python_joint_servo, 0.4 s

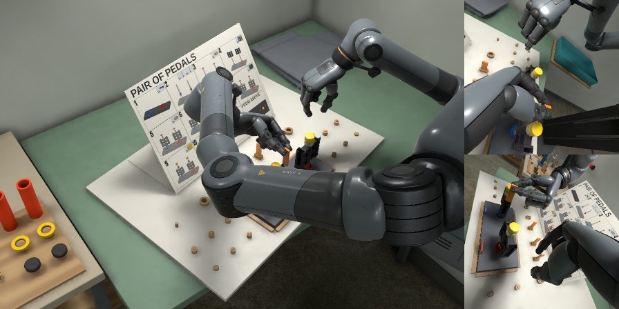R joints 5 40 -9 128 58 -82 -17, 483 -194 175, 0 1 -100, 59 81 1, 14, tips 17 25 124, 25 67 125, 6 44 75, -13 40 67. L joints 64 29 -64 67 128 -92 -2, 451 -11 184, -92 6 -38, -10 92 38, 0, tips 17 -36 124, 24 -52 125, 6 -44 69, -13 -41 61. Torso joints 719. Base. Camera -33 740 1045, 46 -54 -71, -75 -66 0
right.servo_j([0.095, 0.693, -0.155, 2.228, 1.015, -1.429, -0.295])
right.gripper.move(0.014)
right.move_thumb(0.017, 0.025, 0.124)
right.move_index(0.025, 0.067, 0.125)
right.move_middle(0.006, 0.044, 0.075)
right.move_ring(-0.013, 0.040, 0.067)
left.servo_j([1.124, 0.513, -1.111, 1.177, 2.232, -1.605, -0.037])
left.gripper.move(0.000)
left.move_thumb(0.017, -0.036, 0.124)
left.move_index(0.024, -0.052, 0.125)
left.move_middle(0.006, -0.044, 0.069)
left.move_ring(-0.013, -0.041, 0.061)
torso.move(0.719)
base.move(0.000, 0.000, 0.000)

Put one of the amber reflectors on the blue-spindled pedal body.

right.move_thumb(0.017, 0.026, 0.124)
right.move_index(0.026, 0.067, 0.125)
left.servo_j([1.122, 0.508, -1.112, 1.169, 2.228, -1.605, -0.042])
left.move_thumb(0.018, -0.041, 0.123)
left.move_index(0.023, -0.047, 0.123)
